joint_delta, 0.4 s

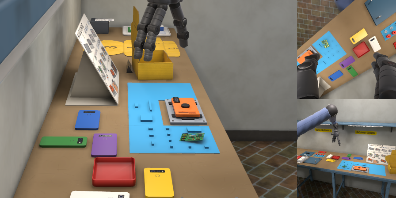R joints 119 14 -117 92 -69 27 77, 801 13 331, 0 0 -100, 0 100 0, 152, tips 0 -92 177, 15 90 178, -15 90 178. Torso joints 744. Base. Camera 93 1043 622, 56 -76 -33, -80 -60 3

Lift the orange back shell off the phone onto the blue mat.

R500500501501500500501500 B526400578
